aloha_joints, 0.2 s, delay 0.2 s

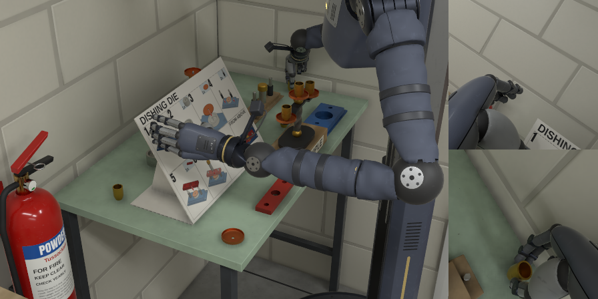R joints -46 22 34 95 2 -54 81, 105 -624 32, 0 0 -100, -4 -100 0, 20, tips 16 29 124, 23 64 125, 7 65 125, -10 40 62, -21 39 56. L joints -9 41 -23 113 19 7 82, 476 133 303, 36 -91 -18, -90 -29 -32, 96, tips 15 12 123, 21 -106 124, 4 -106 125, -13 -107 122, -28 -104 102. Torso joints 944. Base. Camera 447 1399 989, -4 -86 -51, -100 6 -2
[-0.161, 0.724, -0.395, 1.978, 0.334, 0.121, 1.439, 1.00, 0.015, 0.012, 0.123, 0.021, -0.106, 0.124, 0.004, -0.106, 0.125, -0.013, -0.107, 0.122, -0.028, -0.104, 0.102, -0.805, 0.386, 0.595, 1.657, 0.034, -0.944, 1.416, 0.21, 0.016, 0.029, 0.124, 0.023, 0.064, 0.125, 0.007, 0.065, 0.125, -0.010, 0.040, 0.062, -0.021, 0.039, 0.056, 0.944, 0.000, 0.000, 0.000]

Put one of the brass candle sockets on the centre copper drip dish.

[-0.161, 0.725, -0.395, 1.978, 0.334, 0.123, 1.439, 1.00, 0.015, 0.012, 0.123, 0.021, -0.106, 0.124, 0.004, -0.106, 0.125, -0.013, -0.107, 0.122, -0.028, -0.104, 0.102, -0.825, 0.387, 0.611, 1.701, 0.051, -0.973, 1.409, 0.05, 0.016, 0.038, 0.122, 0.023, 0.060, 0.124, 0.006, 0.059, 0.123, -0.010, 0.040, 0.059, -0.021, 0.040, 0.053, 0.944, 0.000, 0.000, 0.000]
